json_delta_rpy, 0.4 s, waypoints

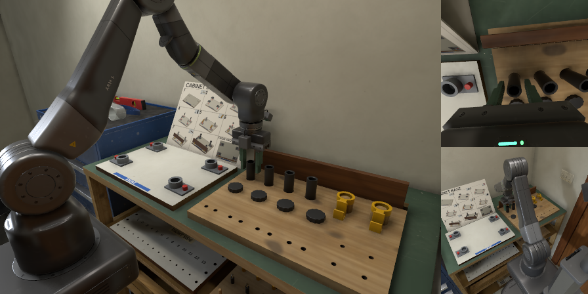R 583 -140 63, 0 0 -100, 5 -100 0, 43. Base. Camera -50 -575 443, 69 61 -37, 65 -76 -4

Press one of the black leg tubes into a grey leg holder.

{"arm": {"position": {"x": 0.2, "y": -0.2, "z": -0.5}, "rotation": {"roll": 0.0, "pitch": 0.1, "yaw": 0.0}, "grip": 0.00}, "base": {"forward": -0.1, "left": 0.2, "turn_left": 0.0}}
